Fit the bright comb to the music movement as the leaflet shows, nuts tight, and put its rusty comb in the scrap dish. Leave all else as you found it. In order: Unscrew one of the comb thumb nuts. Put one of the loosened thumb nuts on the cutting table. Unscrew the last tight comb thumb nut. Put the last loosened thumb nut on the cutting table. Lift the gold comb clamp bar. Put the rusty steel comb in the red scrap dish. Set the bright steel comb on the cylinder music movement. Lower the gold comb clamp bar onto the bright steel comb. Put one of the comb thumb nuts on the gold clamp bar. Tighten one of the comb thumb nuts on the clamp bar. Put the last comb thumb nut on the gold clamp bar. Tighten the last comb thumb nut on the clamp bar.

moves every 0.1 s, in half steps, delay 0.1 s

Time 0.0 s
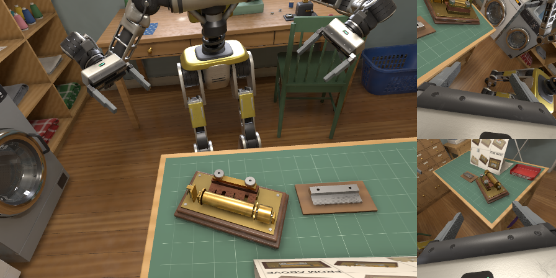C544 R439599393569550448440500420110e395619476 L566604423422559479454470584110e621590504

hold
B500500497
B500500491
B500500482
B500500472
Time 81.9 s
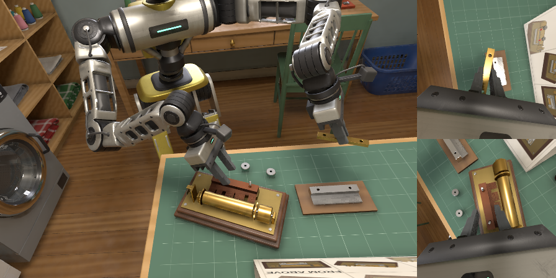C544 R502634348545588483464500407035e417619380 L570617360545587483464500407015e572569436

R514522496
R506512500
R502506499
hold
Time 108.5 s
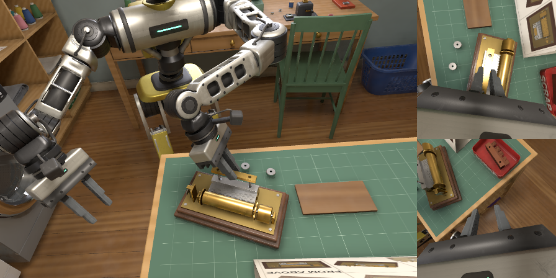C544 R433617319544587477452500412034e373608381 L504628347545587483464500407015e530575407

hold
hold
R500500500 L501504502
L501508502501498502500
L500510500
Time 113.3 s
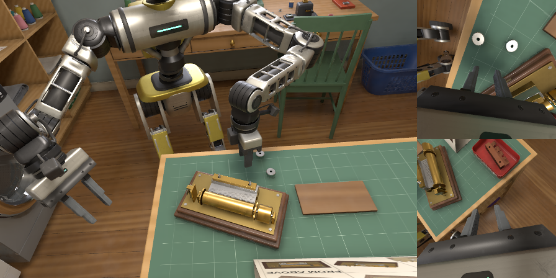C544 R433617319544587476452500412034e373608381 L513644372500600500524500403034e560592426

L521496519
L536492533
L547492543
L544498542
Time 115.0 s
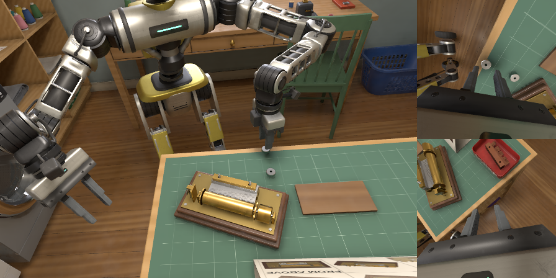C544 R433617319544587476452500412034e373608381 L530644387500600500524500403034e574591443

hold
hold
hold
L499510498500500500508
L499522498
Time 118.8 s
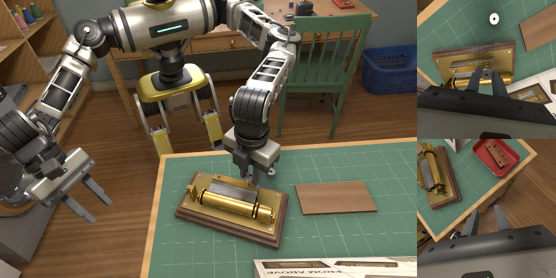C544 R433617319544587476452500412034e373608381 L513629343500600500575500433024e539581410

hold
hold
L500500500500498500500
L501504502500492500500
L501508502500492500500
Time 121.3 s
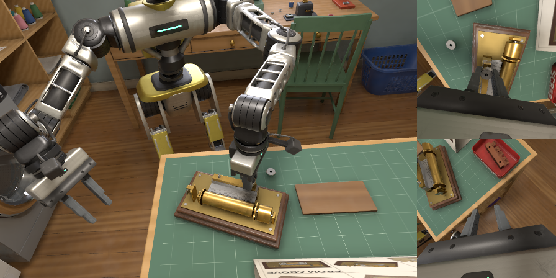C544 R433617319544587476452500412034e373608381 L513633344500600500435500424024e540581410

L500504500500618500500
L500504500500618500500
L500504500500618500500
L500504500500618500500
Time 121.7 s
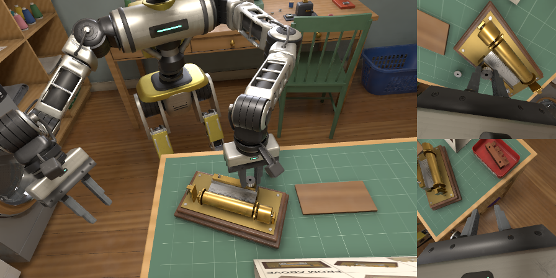C544 R433617319544587476452500412034e373608381 L513633344500600500400500503024e540580410

L500504500500618500500
L500504500500618500500
L500504500500618500500
L500504500500618500500
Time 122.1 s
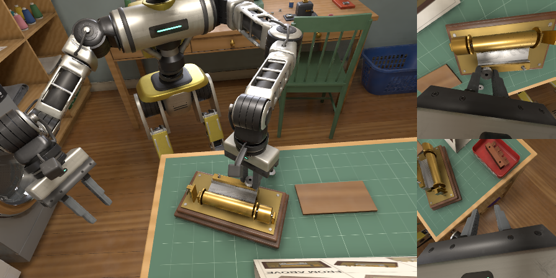C544 R433617319544587476452500412034e373608381 L513633344500600500439500579024e540579410

L500504500500618500500
L500504500500620500500
L500504500500620500500
L500504500500618500500
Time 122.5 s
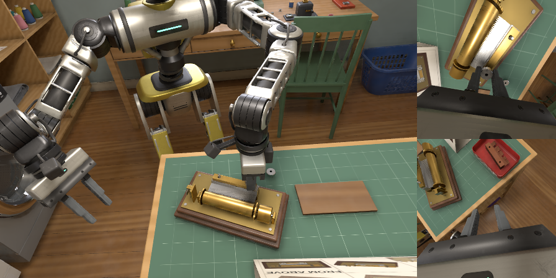C544 R433617319544587476452500412034e373608381 L513633344500600500513500599024e540579410

L500504500500618500500
L500504500500618500500
L500504500500618500500
L500504500500618500500
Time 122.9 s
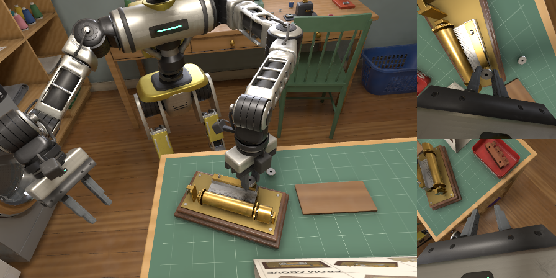C544 R433617319544587476452500412034e373608381 L513633344500600500586500552024e540578410

L500504500500610500500
L500504500500568500500
L500504500500524500500
hold
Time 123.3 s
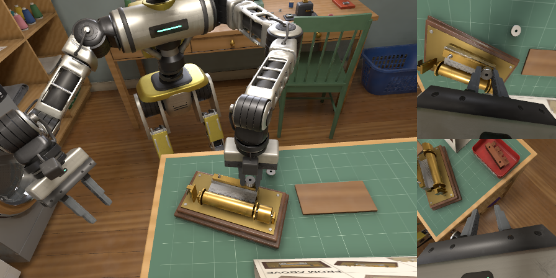C544 R433617319544587476452500412034e373608381 L513633344500600500598500480024e540578410

hold
L500500500
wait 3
L500502500500452500510
L500504500500402500500
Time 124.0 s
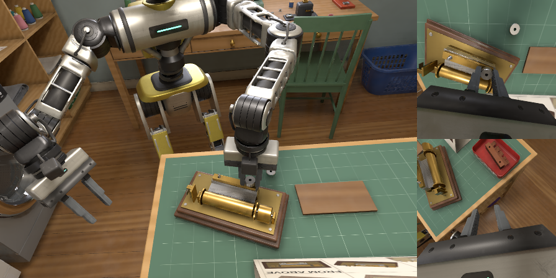C544 R433617319544587476452500412034e373608381 L513633344500600500598500479024e540578410

L500502500500384500500
L500500500500384500500
L500500500500384500500
L500500500500384500500
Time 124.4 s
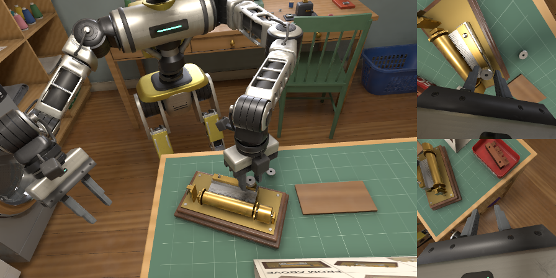C544 R433617319544587476452500412034e373608381 L513634343500600500582500557034e540578410

L500500500500382500500
L500500500500382500500
L500500500500384500500
L500500500500384500500
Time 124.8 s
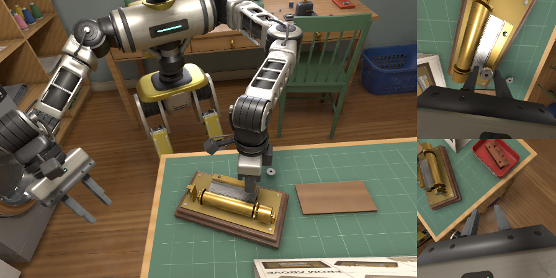C544 R433617319544587476452500412034e373608381 L513634343500600500496500600034e540578410

L500500500500382500500
L500500500500382500500
L500500500500384500500
L500498500500384500500
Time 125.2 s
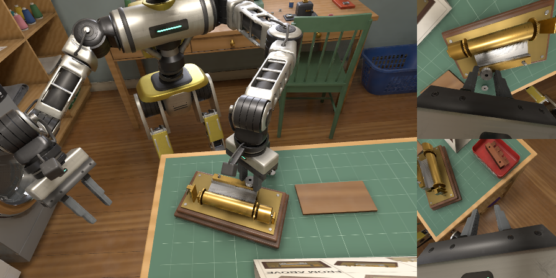C544 R433617319544587476452500412034e373608381 L513634344500600500419500559034e540579410

L500498500500384500500
L500500500500384500500
L500500500500384500500
L500500500500382500500
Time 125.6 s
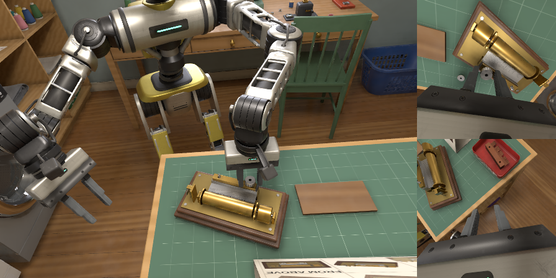C544 R433617319544587476452500412034e373608381 L513634344500600500403500475034e540579410

L500500500500382500500
L500500500500384500500
L500500500500384500500
L500500500500384500500
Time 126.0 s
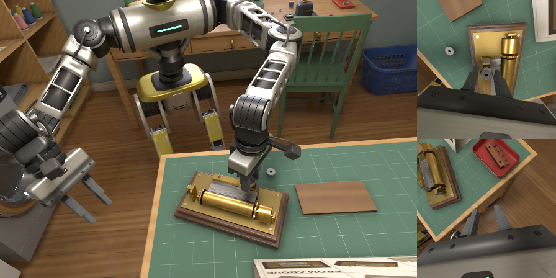C544 R433617319544587476452500412034e373608381 L513633344500600500449500414034e540580410

L500500500500384500500
L500500500502382499500
L500500500502382499500
L498500501500392500500e498514501
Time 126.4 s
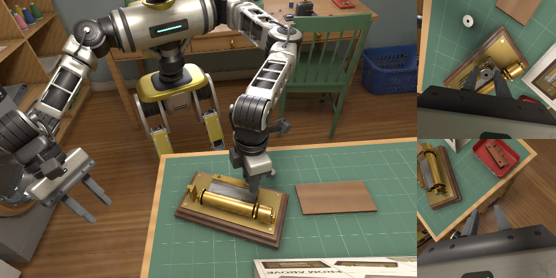C544 R433617319544587476452500412034e373608381 L513633343500600500546500411034e540580410

L501500502500434500500
L500500500500476500500
hold
L500500500
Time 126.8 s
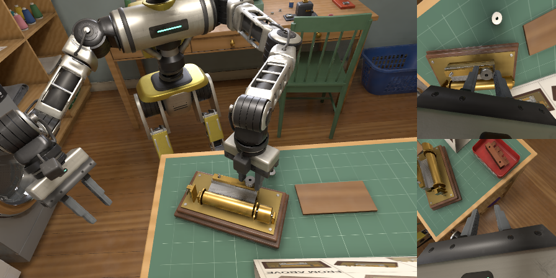C544 R433617319544587476452500412034e373608381 L513633344500600500578500437034e540582410

L500500500500510500479
L500500500500550500500
L500500500500594500500
L500500500500614500500
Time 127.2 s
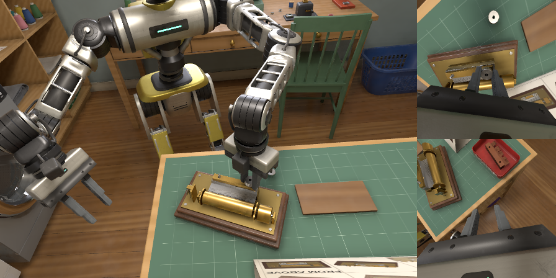C544 R433617319544587476452500412034e373608381 L513633344500600500567500425023e540582410

L500500500500616500500
L500500500500616500500
L500500500500618500500
L500500500500618500500
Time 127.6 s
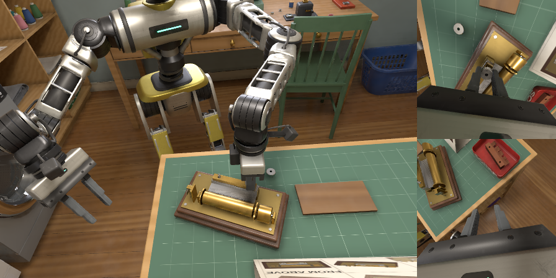C544 R433617319544587476452500412034e373608381 L513633344500600500485500401023e540581410

L500500500500618500500
L500500500500616500500
L500500500500616500500
L500500500500618500500
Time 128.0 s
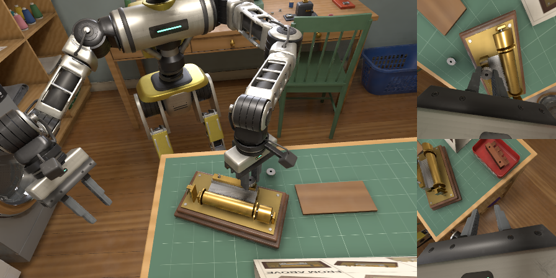C544 R433617319544587476452500412034e373608381 L513633344500600500409500460023e540580410

L500500500500618500500
L500500500500616500500
L500500500500616500500
L500500500500616500500
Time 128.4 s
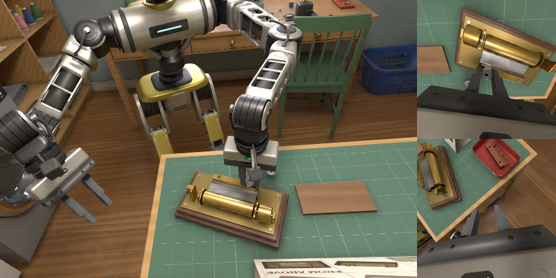C544 R433617319544587476452500412034e373608381 L513633344500600500411500546023e540579410

L500500500500616500500
L500500500500618500500
L500500500500618500500
L500500500500618500500
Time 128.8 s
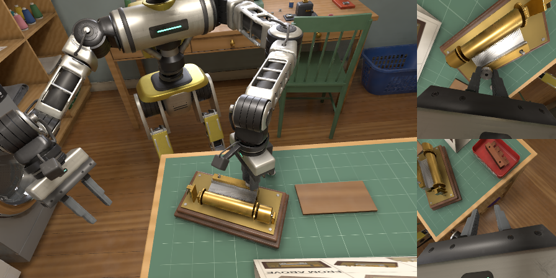C544 R433617319544587476452500412034e373608381 L513634344500600500481500598023e540578410

L500500500500616500500
L498500501500616500500
L498500501500618500500
L498500501500618500500
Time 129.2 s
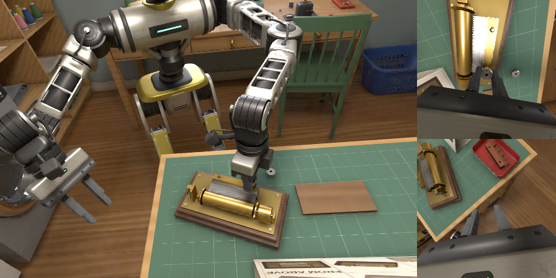C544 R433617319544587476452500412034e373608381 L513634344500600500555500583023e540578410

L500500500500616500500
L500500500500616500500
L500500500500610500500
L500500500500568500500
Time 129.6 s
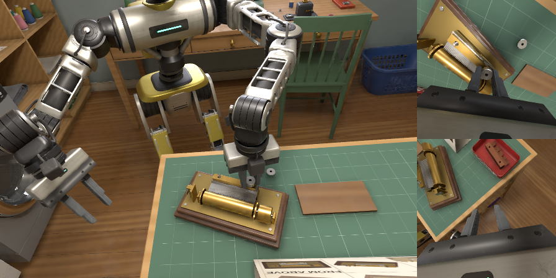C544 R433617319544587476452500412034e373608381 L513634343500600500600500499023e540578410

L500500500500522500500
hold
hold
L500500500500450500511
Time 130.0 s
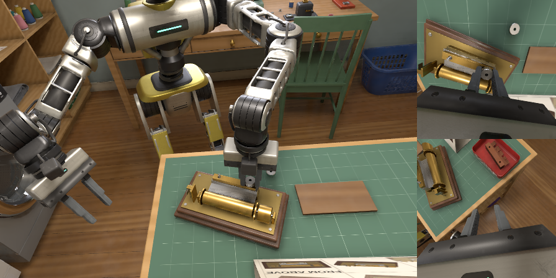C544 R433617319544587476452500412034e373608381 L513634343500600500598500479023e540578410

L500500500500400500500
L500500500500386500500
L500500500500384500500
L500500500500382500500
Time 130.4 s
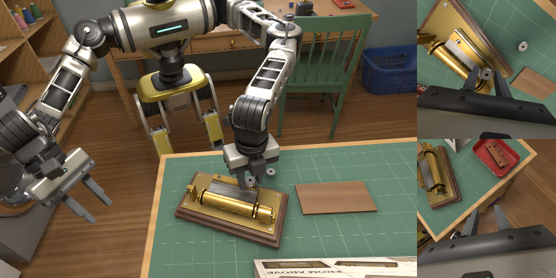C544 R433617319544587476452500412034e373608381 L513634343500600500593500537034e540578410

L500500500500384500500
L500500500500384500500
L500500500500382500500
L501500502500382500500
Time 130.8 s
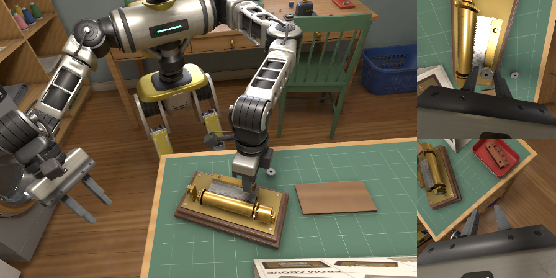C544 R433617319544587476452500412034e373608381 L513634343500600500518500598034e540578410

L500500500500384500500
L500500500498384501500
L500500500500384500500
L500500500500384500500
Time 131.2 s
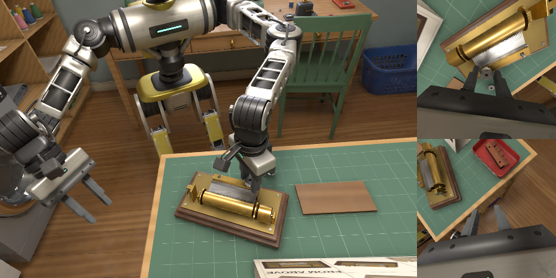C544 R433617319544587476452500412034e373608381 L513634344500600500435500576034e540578410

L498500501500384500500
L500500500500382500500
L500500500500382500500
L500500500500384500500
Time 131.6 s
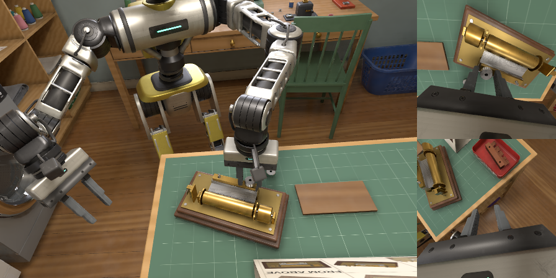C544 R433617319544587476452500412034e373608381 L513633344500600500400500496034e540579410

L500500500500384500500e501510502
L500500500500382500500
L500500500500382500500
L500500500500384500500
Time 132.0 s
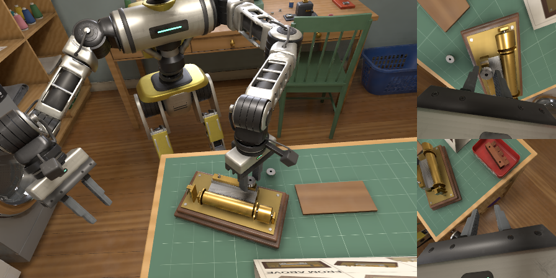C544 R433617319544587476452500412034e373609381 L513634344500600500441500420034e540580410

L500500500500384500500
L500500500500384500500
L500500500500384500500
L500500500501384502500
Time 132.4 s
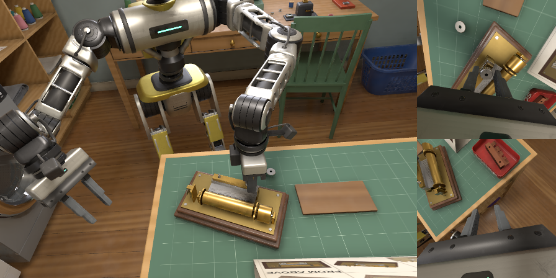C544 R433617319544587476452500412034e373609381 L513633344500600499525499403034e540581410

L500500500501390502500
L500500500500432500500
L500500500500478500500
hold
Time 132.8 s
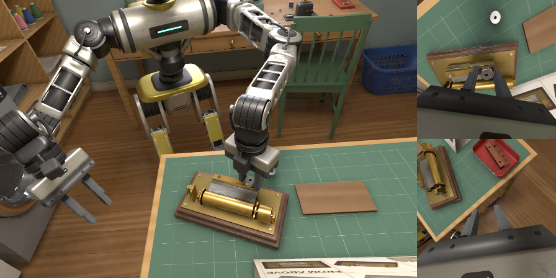C544 R433617319544587476452500412034e373609381 L513633344500600500577500436034e540581410

L500500500
L500500500500508500479
L500500500500550500500
L500500500500594500500
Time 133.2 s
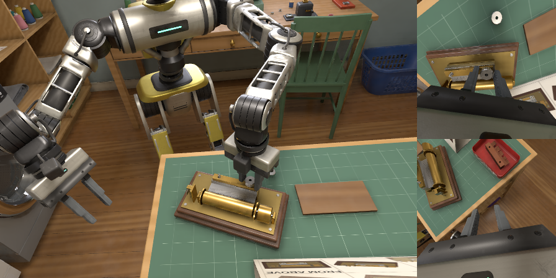C544 R433617319544587476452500412034e373609381 L513634344500600500576500435025e540581410

L500500500500612500500
L500500500500616500500
L500500500500618500500
L500500500500618500500
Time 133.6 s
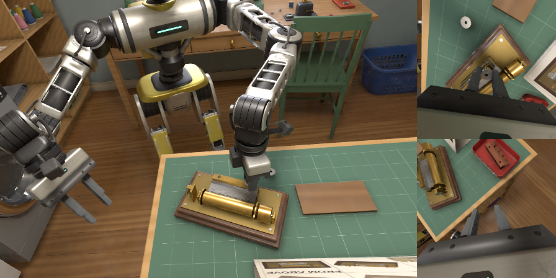C544 R433617319544587476452500412034e373609381 L513634344500600500507500400024e540581410

L500500500500616500500
L500500500500616500500
L500500500500618500500
L500500500500618500500
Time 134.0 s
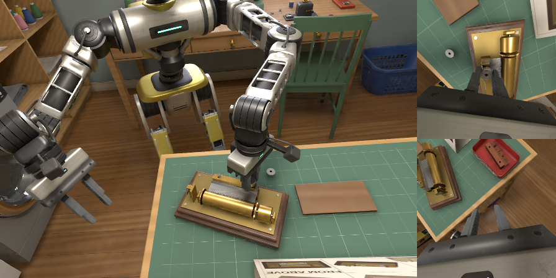C544 R433617319544587476452500412034e373609381 L513634344500600500427500432024e540580410

L500500500500616500500
L500500500498616501500
L500500500498618501500
L500500500500618500500
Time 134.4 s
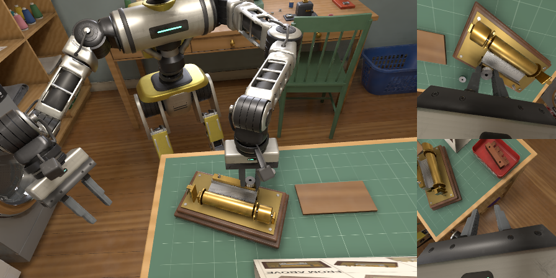C544 R433617319544587476452500412034e373609381 L513634344500600500401500514024e540579410

L500500500500616500500
L500500500500616500500
L500500500500616500500
L500500500500616500500
